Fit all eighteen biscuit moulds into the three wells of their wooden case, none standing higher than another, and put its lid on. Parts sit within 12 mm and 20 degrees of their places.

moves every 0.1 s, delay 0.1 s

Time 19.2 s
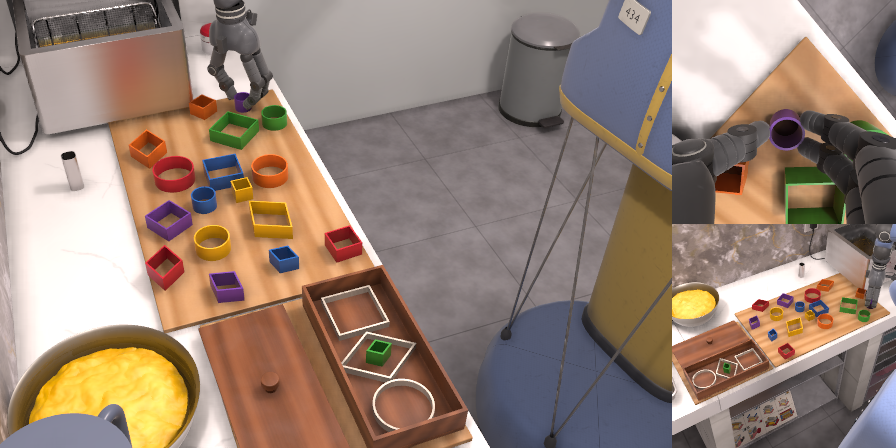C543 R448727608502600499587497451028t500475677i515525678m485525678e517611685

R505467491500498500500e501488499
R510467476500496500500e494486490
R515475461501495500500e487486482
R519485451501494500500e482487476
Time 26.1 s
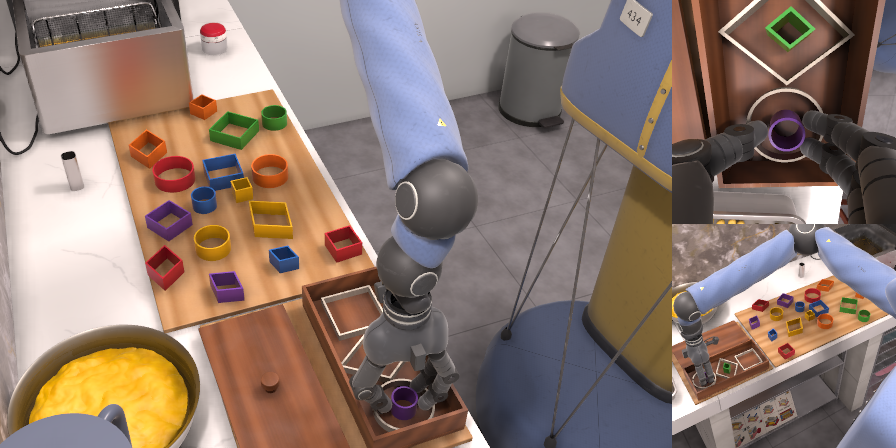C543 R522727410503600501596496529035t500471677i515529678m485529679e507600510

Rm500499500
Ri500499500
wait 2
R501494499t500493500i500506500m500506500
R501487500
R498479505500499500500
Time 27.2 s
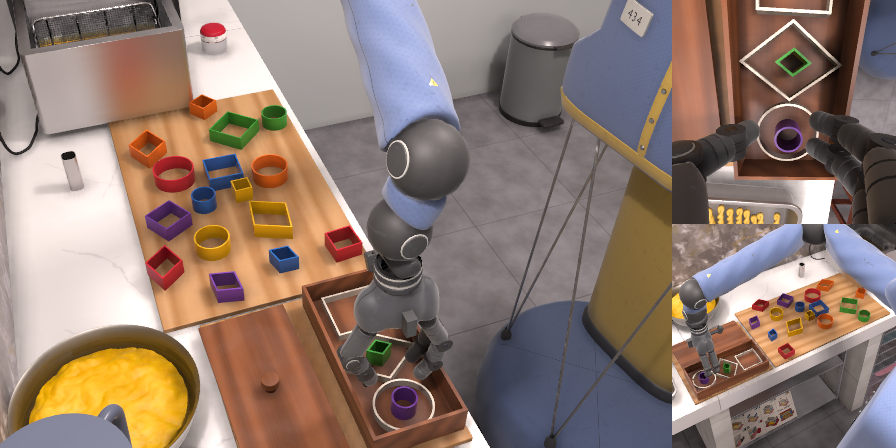C543 R515717420503600501594497533049t500463677i515535678m485535679e502592521

R473499546500494499500
R474498545500494500500
R474498545501495500500
R474499545501495500500
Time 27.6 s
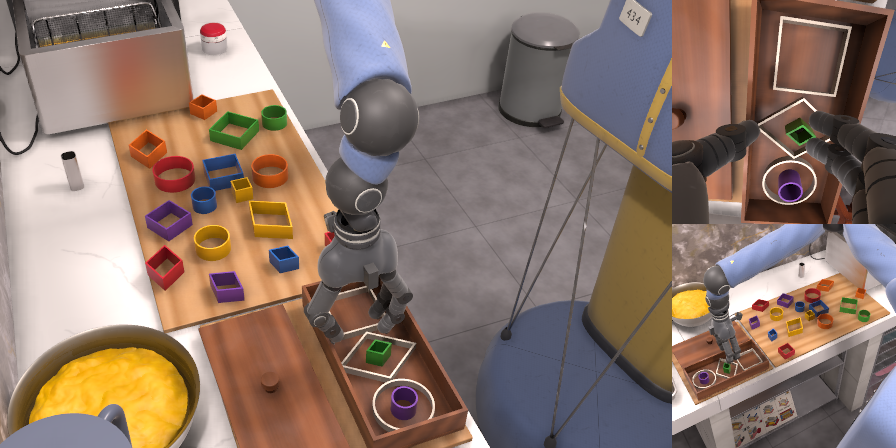C543 R505716437503600501591497540049t500463677i515535678m485535679e496589535

R474499545500494500500e487494541
R473499545500494500500e489493540
R473498545501495500500e491494538
R474499545501495500500e491498539
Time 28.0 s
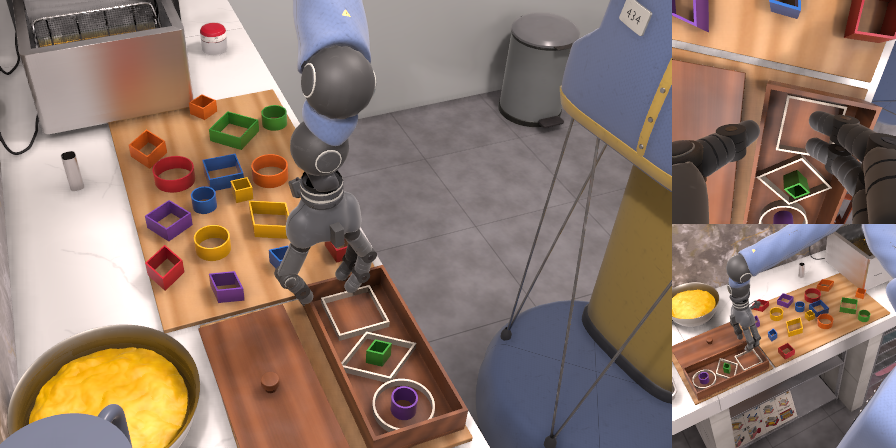C543 R492716459503600501587497549049t500463677i515535678m485535679e489585558

R474499544500495500500e493497539
R475501542500495500500e494498537
R477503539501495501500
R483507531501496501500
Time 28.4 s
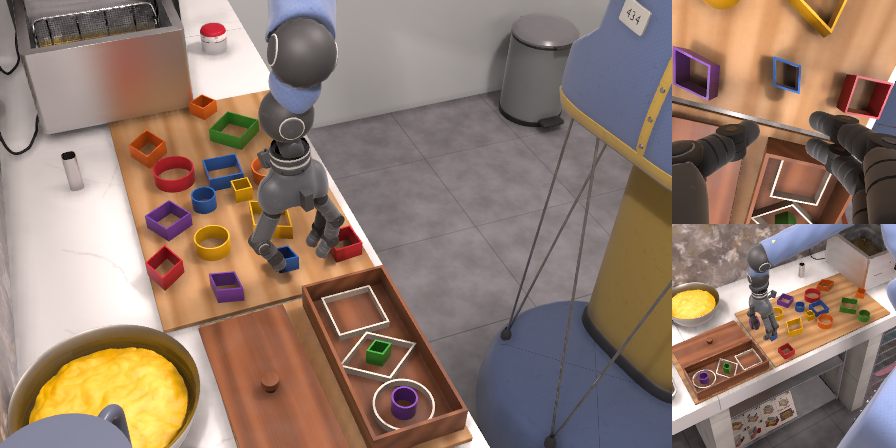C543 R482717475503600501584497554049t500463677i515535678m485535679e487584571

R488510522501497500500
R493510512500498500500
R498508505
R501503501
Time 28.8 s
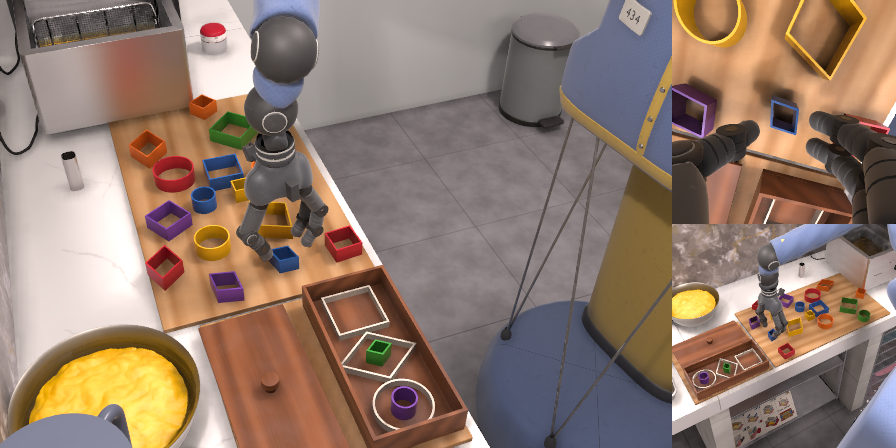C543 R477721484503600501582497558049t500463677i515535678m485535679e486586579

hold
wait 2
R501499500
hold
R501502499t500506500i500494500m500494500
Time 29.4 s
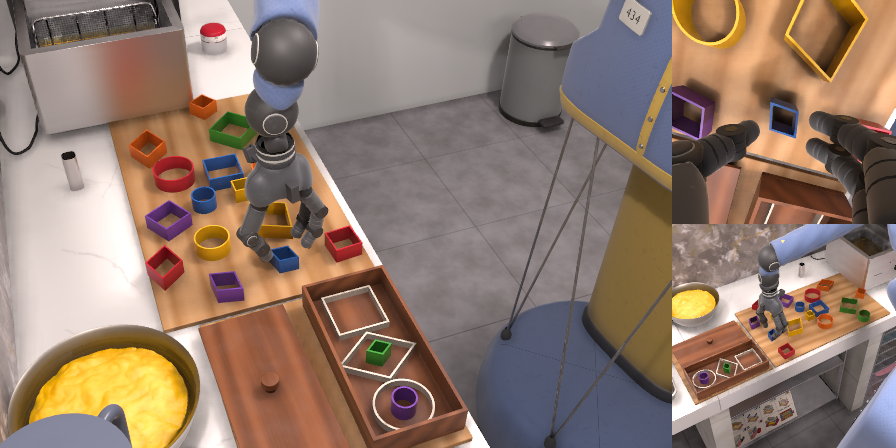C543 R477722484502600501582497558049t500463677i515535678m485535679e485586580

R501508499
R501513499t500506500i500494500m500494500
R501512500500501500500t500506500i500494500m500494500
R502508500t500506500i500494500m500494500
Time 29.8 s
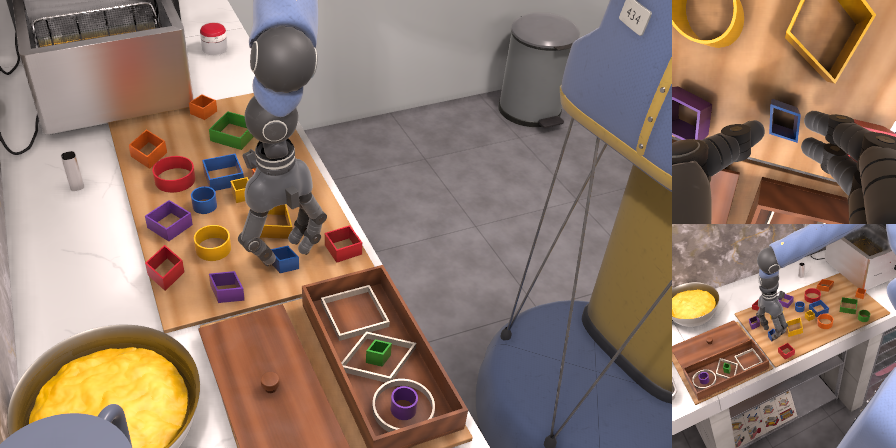C543 R477726484502600501582497558038t500469677i515529678m485529679e485589579

Rt500506500i500494500m500494500
Rt500502499i500499499m500498499
Rt500504498i500497498m500497498
Rt500505498m500496498
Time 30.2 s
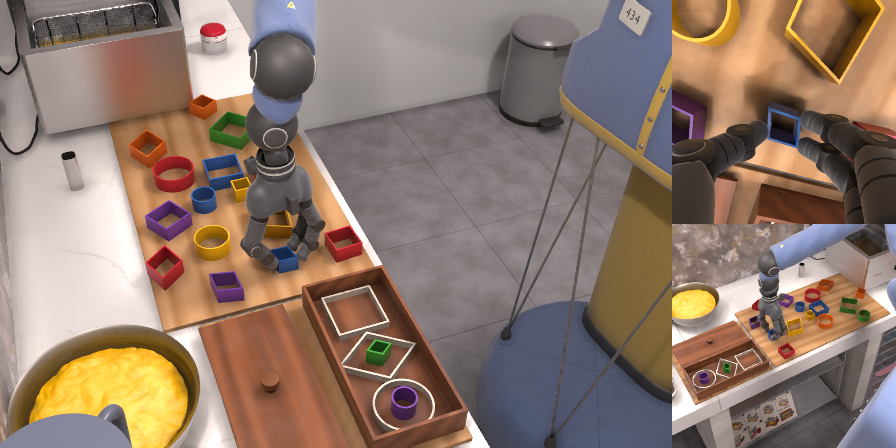C543 R477728484503600501582497557030t500473677i515525679m485525679e484590579

hold
Ri500497500
hold
hold
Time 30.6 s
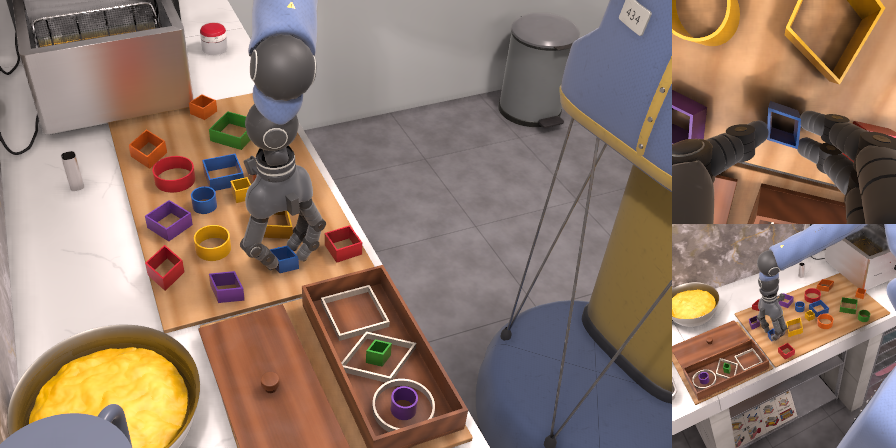C543 R477728484503600501582497557030t500473677i515525678m485525678e484590579

hold
hold
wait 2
R501493499
R502486499
